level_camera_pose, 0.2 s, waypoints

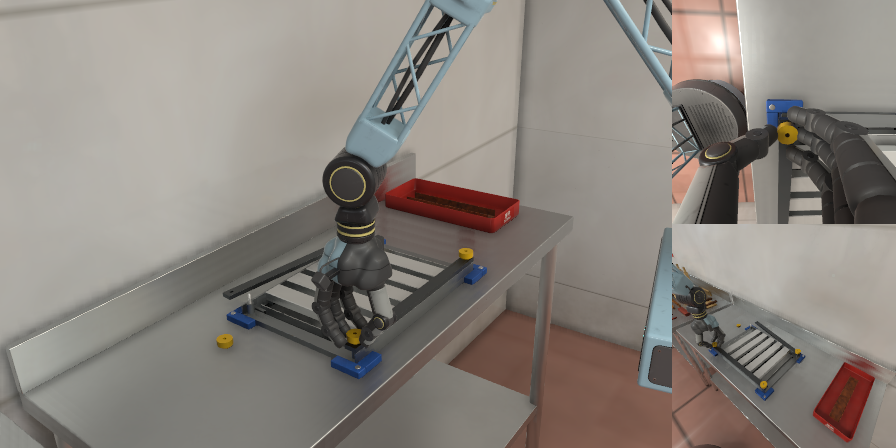R 6 598 927, -2 100 2, -76 -3 65, 23, tips 0 -20 175, 30 13 176, 0 26 179, -30 14 176. Camera 665, -2 40 92, 100 5 0
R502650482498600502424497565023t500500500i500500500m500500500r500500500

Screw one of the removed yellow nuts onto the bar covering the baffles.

R501650481499600503461497592007t500509497m500487497
